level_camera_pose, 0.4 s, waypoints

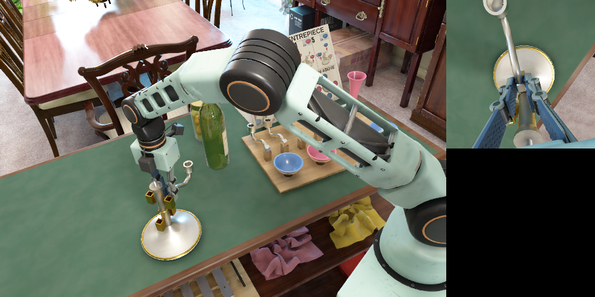R -217 683 631, -1 100 0, 92 1 -39, 16. Base. Camera 819, -7 65 76, 99 10 0
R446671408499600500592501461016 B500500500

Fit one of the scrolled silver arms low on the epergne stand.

R446672408499600500592501461000
